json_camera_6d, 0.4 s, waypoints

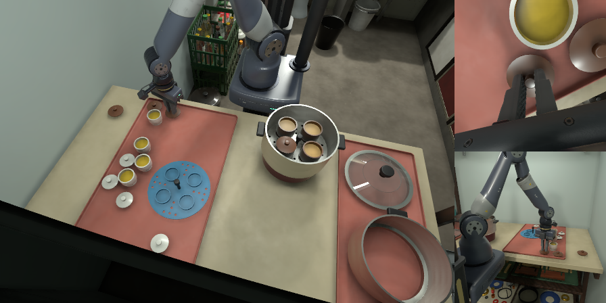R -216 -163 921, -1 51 86, -86 -45 25, 14. Base. Camera 738, 1 -52 -86
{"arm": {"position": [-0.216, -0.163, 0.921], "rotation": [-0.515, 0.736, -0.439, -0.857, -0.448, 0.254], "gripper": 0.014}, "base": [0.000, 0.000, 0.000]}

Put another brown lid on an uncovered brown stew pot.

{"arm": {"position": [-0.206, -0.202, 0.853], "rotation": [-0.515, 0.736, -0.440, -0.857, -0.449, 0.253], "gripper": 0.000}, "base": [0.000, 0.000, 0.000]}
